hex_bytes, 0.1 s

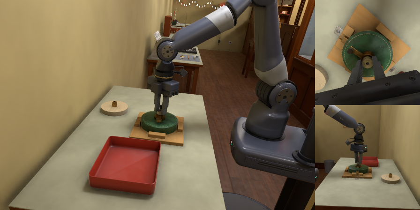R 40 358 749, 0 100 -1, 74 0 -67, 25. Base. Camera 440, 3 41 91, 100 -8 0

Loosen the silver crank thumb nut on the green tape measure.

8008008007FE802554FFF800800800
